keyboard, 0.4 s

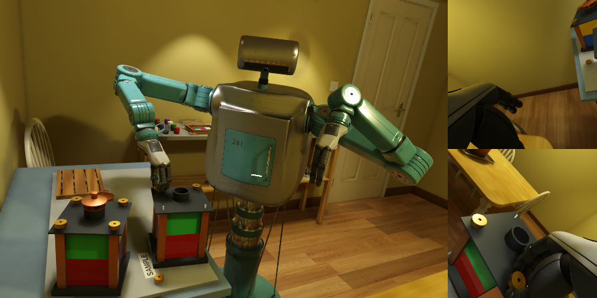R -150 404 876, 0 100 0, 60 0 -80, 24, tips 15 27 125, 24 66 125, 6 66 125. L 287 284 801, 0 100 0, 42 0 91, 96, tips 15 12 123, 21 -106 124, 4 -106 125. Base. Camera 1384, 3 29 96, 99 -11 0

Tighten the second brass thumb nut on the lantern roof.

R> q39 x1
